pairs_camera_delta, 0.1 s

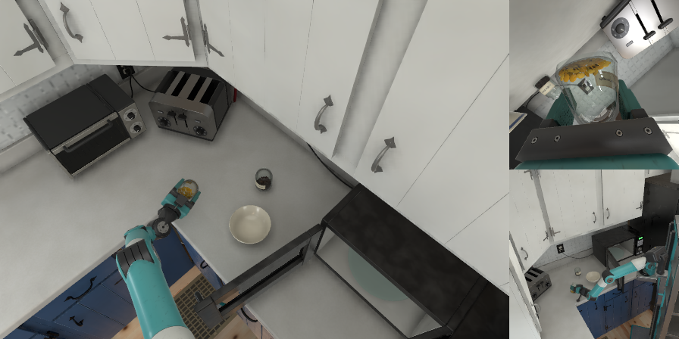R -244 73 1269, 42 -68 61, -75 -63 -19, 65. Camera 1205, -2 -54 -84

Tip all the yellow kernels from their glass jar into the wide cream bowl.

position x=+37 y=+5 z=-11 rotation rx=+4.0 ry=-4.0 rz=+12.1 grip=-15
